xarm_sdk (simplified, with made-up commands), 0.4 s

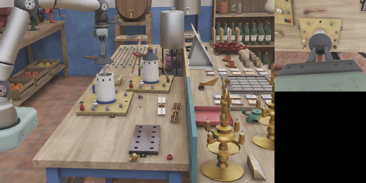R 442 357 280, 0 0 -100, 11 -99 0, 27. Base. Camera 795 -1416 647, -10 95 -31, 99 10 -3
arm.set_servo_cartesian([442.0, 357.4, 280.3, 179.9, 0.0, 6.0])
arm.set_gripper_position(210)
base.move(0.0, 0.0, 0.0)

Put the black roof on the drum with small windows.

arm.set_servo_cartesian([441.9, 357.4, 271.1, 179.9, 0.0, 6.0])
arm.set_gripper_position(1)
base.move(-0.1, 0.0, 0.0)
